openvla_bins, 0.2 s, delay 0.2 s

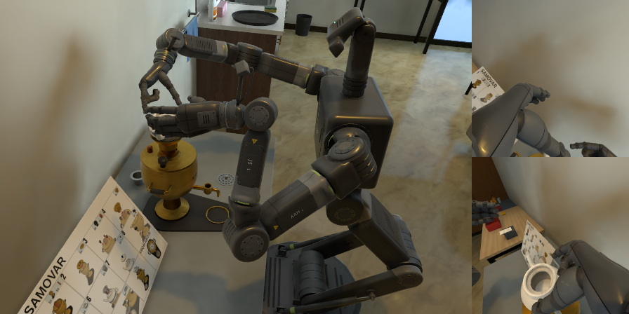R -218 -152 1030, 36 93 -4, -83 29 -48, 62, tips 15 -6 124, 14 99 125, 6 44 74, -10 40 64, -21 39 59. L -153 -122 829, -66 -27 70, 74 -36 56, 96, tips 15 12 123, 21 -106 124, 4 -106 125, -13 -107 122, -28 -104 102. Base. Camera 921, 6 -80 -60

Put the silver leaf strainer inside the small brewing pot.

127 126 128 128 128 128 166 128 128 128 128 128 128 128 128 128 128 128 128 128 128 128 128 128 128 128 128 128 255 128 128 128 128 128 128 128 128 128 128 128 128 128 128 128 128 128 128
